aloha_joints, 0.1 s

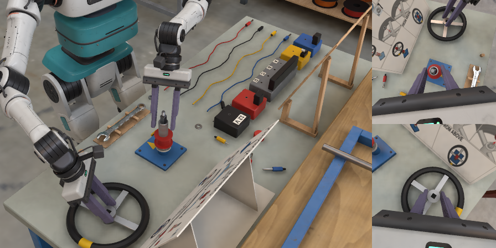R joints 56 45 -33 51 -108 81 -52, 621 -434 34, 31 29 -91, 69 -72 0, 41. L joints 80 -7 -74 61 -112 76 11, 552 -169 124, 24 -34 -91, -82 -57 0, 44. Torso joints 355. Base. Camera 1226 -820 997, -49 54 -68, 72 69 3
[1.395, -0.131, -1.284, 1.065, -1.953, 1.326, 0.184, 0.35, 0.975, 0.778, -0.576, 0.883, -1.890, 1.418, -0.915, 0.32, 0.355, 0.000, 0.000, 0.000]

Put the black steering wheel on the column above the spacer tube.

[1.399, -0.123, -1.281, 1.081, -1.950, 1.334, 0.191, 0.35, 0.975, 0.782, -0.575, 0.897, -1.891, 1.421, -0.896, 0.24, 0.355, 0.000, 0.000, 0.000]
